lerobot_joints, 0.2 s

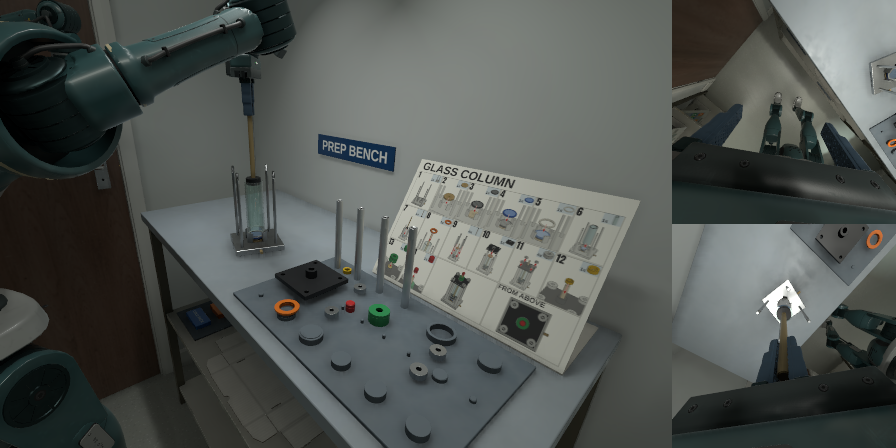R joints 122 39 -106 78 -67 100 -67, 513 -246 363, 0 0 -100, -97 -25 0, 11. L joints 108 39 -82 108 -70 104 -107, 393 137 338, 0 0 -100, 0 -100 0, 110. Torso joints 490. Base. Camera -299 -676 412, 91 22 -36, 25 -97 3
{"right_j1.pos": 121.6, "right_j2.pos": 39.3, "right_j3.pos": -105.8, "right_j4.pos": 78.3, "right_j5.pos": -67.4, "right_j6.pos": 99.7, "right_j7.pos": -66.8, "right_grip.pos": 10, "left_j1.pos": 108.5, "left_j2.pos": 39.0, "left_j3.pos": -81.9, "left_j4.pos": 108.3, "left_j5.pos": -69.6, "left_j6.pos": 103.7, "left_j7.pos": -107.1, "left_grip.pos": 100, "t1.pos": 490.4, "forward.pos": 0.0, "left.pos": 0.0, "turn_left.pos": 0.0}

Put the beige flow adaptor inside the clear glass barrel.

{"right_j1.pos": 120.0, "right_j2.pos": 40.3, "right_j3.pos": -106.1, "right_j4.pos": 80.4, "right_j5.pos": -68.5, "right_j6.pos": 97.6, "right_j7.pos": -66.0, "right_grip.pos": 0, "left_j1.pos": 108.5, "left_j2.pos": 39.0, "left_j3.pos": -81.9, "left_j4.pos": 108.3, "left_j5.pos": -69.6, "left_j6.pos": 103.7, "left_j7.pos": -107.1, "left_grip.pos": 100, "t1.pos": 490.4, "forward.pos": -0.1, "left.pos": 0.0, "turn_left.pos": 0.0}
